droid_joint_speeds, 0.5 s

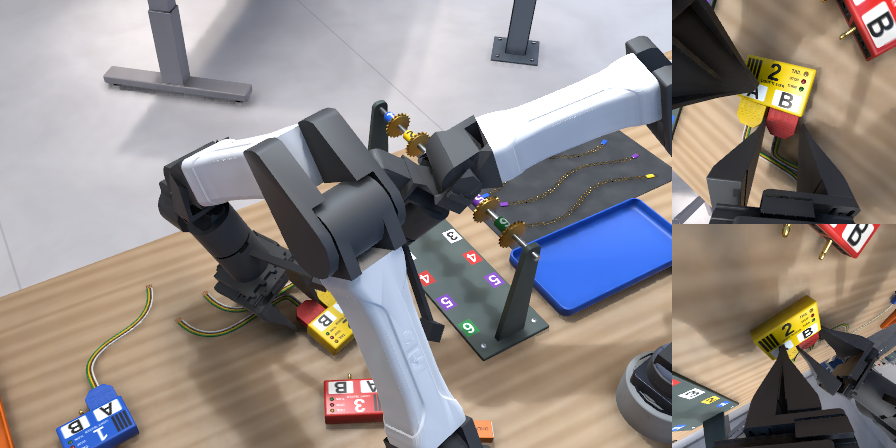R joints 62 46 65 35 104 60, 332 212 35, 46 37 -81, -6 92 38, 0. L joints -5 31 94 66 69 4, 367 264 19, -15 -37 -92, -22 92 -33, 44. Camera -134 587 757, 57 -43 -70, -61 -79 -1

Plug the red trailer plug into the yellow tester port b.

[0.00, 0.02, -0.02, 0.07, -0.04, 0.02, 1.00, 0.20, 0.08, -0.44, -0.26, 0.35, 0.02, 0.42]
